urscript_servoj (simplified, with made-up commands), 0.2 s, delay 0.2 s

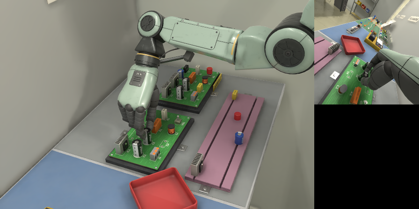R joints 6 26 67 37 -96 -94, 608 69 62, 0 0 -100, -2 100 0, 8, tips 20 37 148, 21 75 150, 8 54 76, -14 52 68. Torso joints 729. Base. Camera 217 639 603, 43 -71 -56, -87 -48 -7
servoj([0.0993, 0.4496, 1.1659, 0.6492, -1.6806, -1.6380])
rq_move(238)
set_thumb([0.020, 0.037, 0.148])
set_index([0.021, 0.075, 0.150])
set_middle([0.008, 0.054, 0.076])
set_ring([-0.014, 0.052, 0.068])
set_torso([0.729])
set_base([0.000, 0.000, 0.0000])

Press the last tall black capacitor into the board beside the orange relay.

servoj([0.0994, 0.4510, 1.1597, 0.6496, -1.6764, -1.6405])
rq_move(234)
set_thumb([0.020, 0.036, 0.148])
set_index([0.021, 0.076, 0.150])
set_base([0.000, 0.000, 0.0002])
